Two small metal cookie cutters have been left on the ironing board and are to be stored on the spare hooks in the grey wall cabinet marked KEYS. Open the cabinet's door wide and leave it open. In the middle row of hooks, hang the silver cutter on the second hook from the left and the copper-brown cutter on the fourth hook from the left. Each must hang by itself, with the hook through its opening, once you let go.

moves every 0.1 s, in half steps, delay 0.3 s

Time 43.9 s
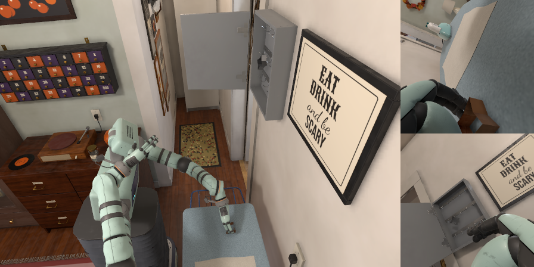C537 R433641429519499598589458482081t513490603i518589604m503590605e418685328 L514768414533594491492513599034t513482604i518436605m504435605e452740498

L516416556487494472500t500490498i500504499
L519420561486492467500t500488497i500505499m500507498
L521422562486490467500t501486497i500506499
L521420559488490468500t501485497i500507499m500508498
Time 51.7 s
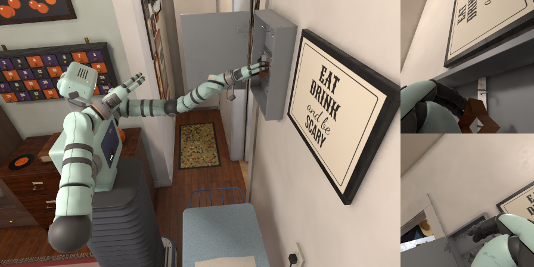C537 R433579429519499598589457482081t513490603i518589604m503590605e404624326 L553597478596496526483567572034t513483604i518437605m503436605e443652509

L452454492
L448452495
hold
hold
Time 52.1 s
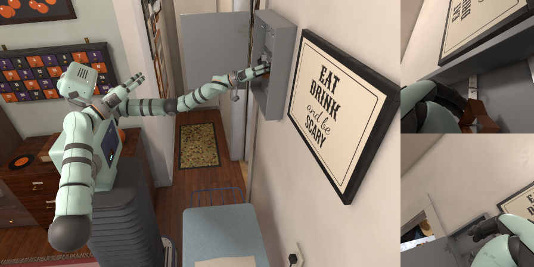C537 R433579429519499598589457482081t513490603i518589604m503590605e404624326 L557599478596496526483567572034t512483604i517437605m503436605e444649507

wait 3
L448444499
L448446499
hold
L448446499
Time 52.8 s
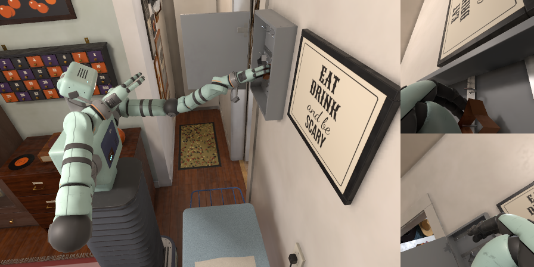C537 R433579429519499598589457482081t513490603i518589604m503590605e404624326 L557599478596495527483567572034t512483604i517437605m503436605e443650507

hold
Lt501488498i500503500m501507498
Lt500494499i500502500m500503499
Lt500501500i500500499m499500500
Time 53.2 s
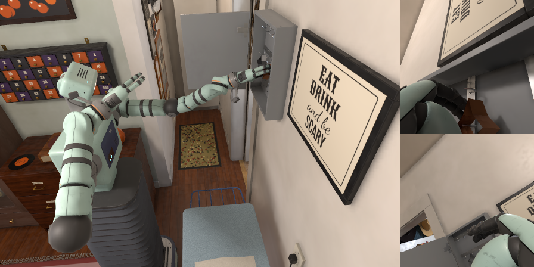C537 R433579429519499598589457482081t513490603i518589604m503590605e404624326 L556599478596495526483567572034t512483604i517437605m503436605e443650507

Li500499500m499500500
Lt500502500i500498500m500499500
Lt500502500i500498500m500498500
Lt500503500i500497500m500497500
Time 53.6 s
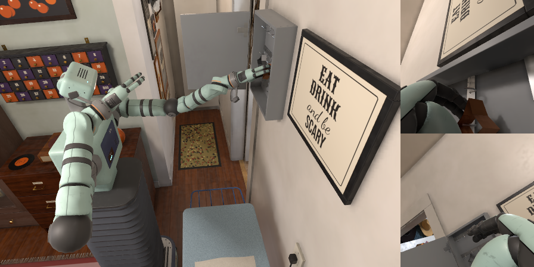C537 R433579429519499598589457482081t513490603i518589604m503590605e404624326 L556599478596495527483567572036t512484605i517436605m503435605e443650507

Lt501507500i500495500m500494500
Lm500496500
Lm500498500
Lt500501500i500500501m500501500
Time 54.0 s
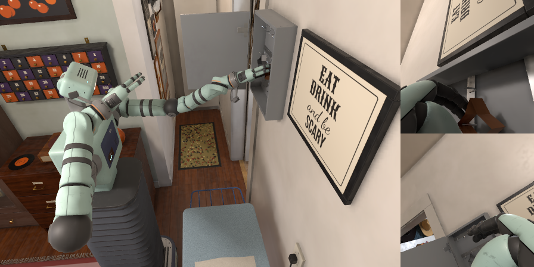C537 R433579429519499598589457482081t513490603i518589604m503590605e405624326 L556600478596495527483567572041t511487605i518433605m503432605e443650507

L440446496497506486500t500503500i500497500m500498500
L425454493498506489500t500501500i500499500m501500500
L411468493498504492500t500506500i500494500m500495500
L402484492499504494500t500503500i500499500m500498500
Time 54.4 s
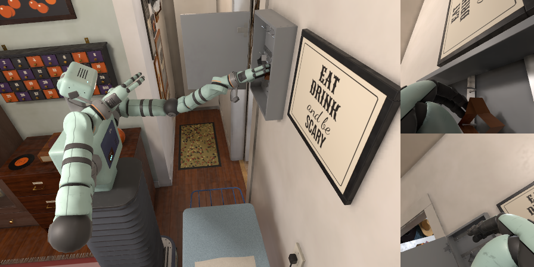C537 R433579429519499598589457482081t513490603i518589604m503590605e404624326 L556600478596496526483567572050t512492605i518430605m503429605e443650507

L398508495499502494500t500505500i500495500m500495500
L396532493499500497500t500504500m500497500
L400542491t500506500i500494500m500494500e480566508
L406544490t500506500i500494500m500497500
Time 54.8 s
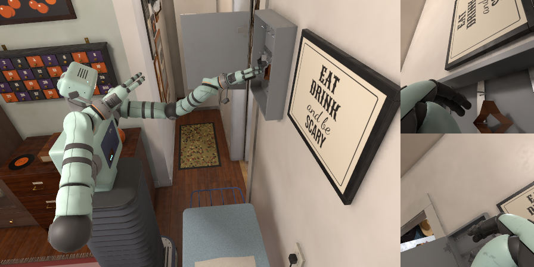C537 R433579429519499598589457482081t513490603i518589604m503590605e404624326 L544602479596498526482567572057t512496605i518426605m503426605e442659514

L424540495i500495500m500495500
L446530498t501505500i500495500m500493500
L468518498m500494500
L484508499i500498500
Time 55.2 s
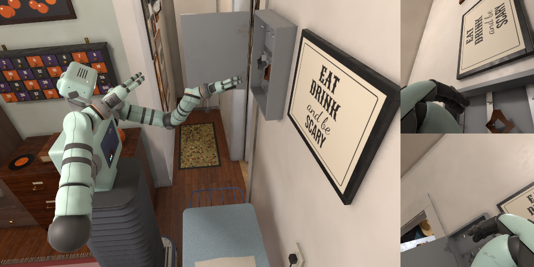C537 R433579429519499598589457482081t513490603i518589604m503590605e404624326 L524611477596497526483567572071t512503605i518419605m503421605e437677518

hold
hold
hold
hold
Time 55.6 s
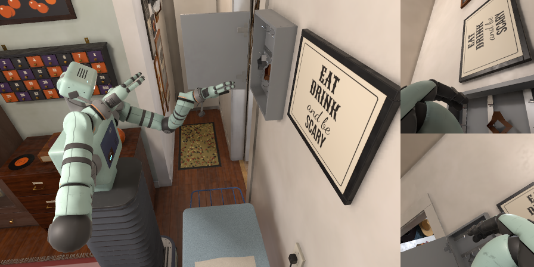C537 R433579429519499598589457482081t513490603i518589604m503590605e405624326 L519615476596497526483567572080t513507604i518414605m503414605e434684518

hold
L494498498
L495498497
hold
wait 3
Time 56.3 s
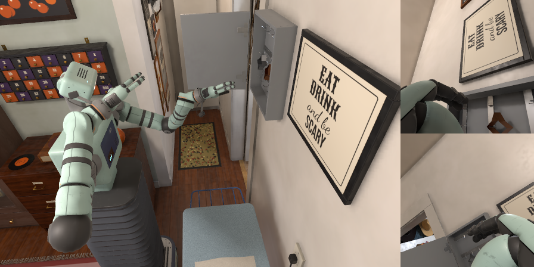C537 R433579429519499598589457482081t513490603i518589604m503590605e404624326 L519615476596497526483567572080t513507604i518414605m503414605e434684517

hold
hold
hold
hold
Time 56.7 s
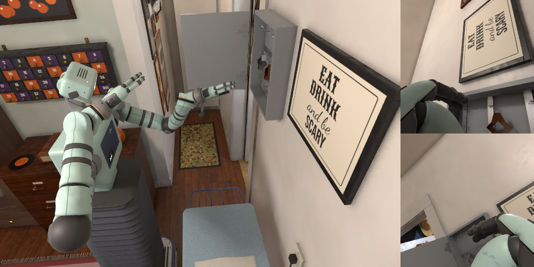C537 R433579429519499598589457482081t513490603i518589604m503590605e404624326 L519615476596497526483567572080t513507604i518414605m503414605e434684517

hold
hold
hold
hold
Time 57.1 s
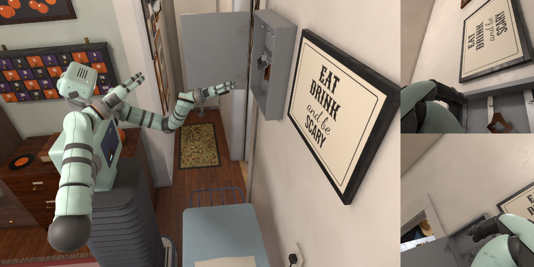C537 R433579429519499598589457482081t513490603i518589604m503590605e404624326 L519615476596497526483567572080t513507604i518414605m503414605e434684517

done
